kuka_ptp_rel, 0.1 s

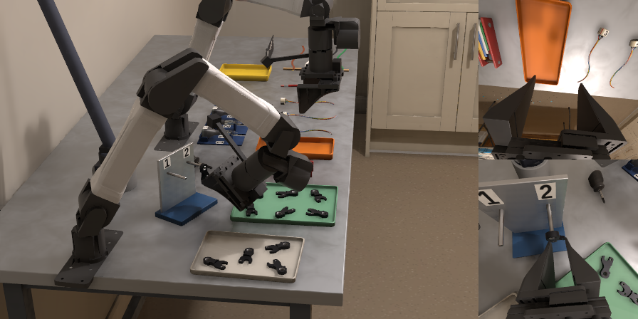R joints 26 33 96 80 50 35, 245 -68 70, -62 41 -67, 41 90 17, 24. L joints 1 22 80 76 91 1, 396 296 113, 4 2 -100, 0 100 2, 75. Camera 654 -1544 827, -21 88 -42, 98 22 -2

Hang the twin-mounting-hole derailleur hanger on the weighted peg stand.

R: PTP_REL {A1 0.53, A2 -0.58, A3 0.95, A4 -0.74, A5 -0.29, A6 0.60}
R: GRIP(13.9)
